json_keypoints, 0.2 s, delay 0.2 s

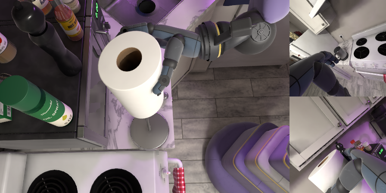R 370 -580 474, 99 -2 -12, -2 -100 1, 83, tips 17 -13 102, 26 86 107, 7 86 107. L 436 -50 511, 0 0 -100, -100 0 0, 83, tips 17 11 104, 26 -92 107, 7 -92 107. Camera 458 -449 800, -18 -25 -95, -69 72 -5
{"right": {"points": [250.6, -577.2, 488.6, 370.7, -528.7, 473.4, 368.5, -631.3, 474.0], "thumb": [17.0, -13.0, 102.5], "index": [26.3, 85.7, 107.0], "middle": [7.2, 85.7, 107.0]}, "left": {"points": [436.0, -50.1, 631.2, 384.5, -49.9, 511.3, 487.1, -49.8, 511.1], "thumb": [16.7, 10.8, 104.2], "index": [26.3, -91.7, 106.6], "middle": [7.2, -91.7, 106.6]}}

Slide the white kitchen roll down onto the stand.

{"right": {"points": [266.0, -551.2, 487.4, 385.9, -509.6, 472.4, 384.2, -597.5, 473.0], "thumb": [17.5, -7.3, 103.6], "index": [26.3, 72.0, 107.8], "middle": [7.2, 78.0, 107.8]}, "left": {"points": [436.1, -49.5, 630.9, 384.6, -49.6, 510.9, 487.2, -49.4, 510.8]}}
